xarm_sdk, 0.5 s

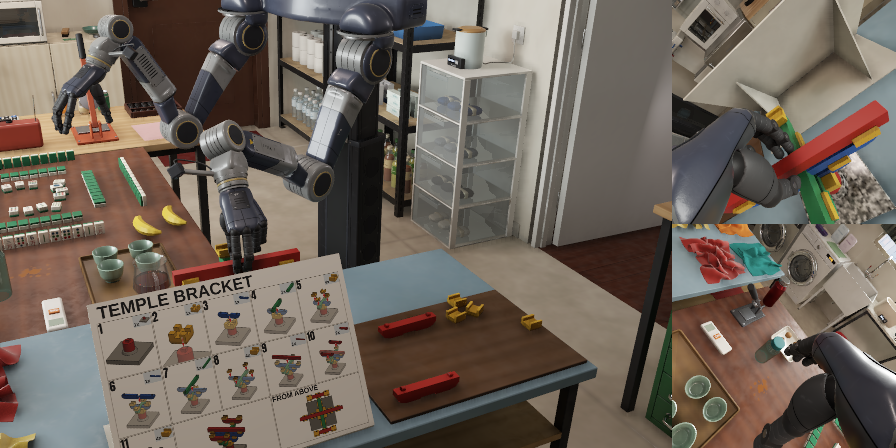R 521 -281 318, 0 0 -100, 100 0 0, 96, tips 15 -12 123, 21 106 124, 4 106 125, -13 107 122, -28 104 102. L 564 316 184, 1 1 -100, -38 -92 -1, 27, tips 15 -26 125, 24 -68 126, 6 -68 125, -10 -41 64, -21 -39 57. Base. Camera 1340 1281 837, -67 -61 -42, -68 73 1
right.set_servo_cartesian([520.7, -281.2, 318.5, -179.9, -0.1, 90.0])
right.set_gripper_position(850)
right.move_thumb(14.9, -12.0, 123.1)
right.move_index(21.1, 105.6, 124.2)
right.move_middle(3.9, 106.2, 125.3)
right.move_ring(-12.6, 106.7, 121.6)
right.move_little(-28.2, 104.4, 102.2)
left.set_servo_cartesian([564.2, 315.7, 183.9, -179.2, -0.3, -22.5])
left.set_gripper_position(242)
left.move_thumb(14.8, -25.7, 124.7)
left.move_index(23.8, -67.9, 125.5)
left.move_middle(6.3, -68.2, 125.5)
left.move_ring(-9.9, -41.2, 63.6)
left.move_little(-21.2, -38.8, 57.4)
base.move(0.0, 0.0, 0.0)

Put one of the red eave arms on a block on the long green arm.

right.set_servo_cartesian([520.6, -281.1, 318.5, -179.8, 0.0, 90.0])
left.set_servo_cartesian([550.7, 327.1, 232.2, -179.3, -0.3, -22.5])
left.set_gripper_position(246)
left.move_thumb(14.9, -25.8, 124.7)
left.move_index(23.8, -67.1, 125.6)
left.move_middle(6.3, -67.4, 125.5)
left.move_ring(-9.9, -40.2, 65.7)
left.move_little(-21.2, -38.8, 59.4)
base.move(0.1, 0.0, 0.0)
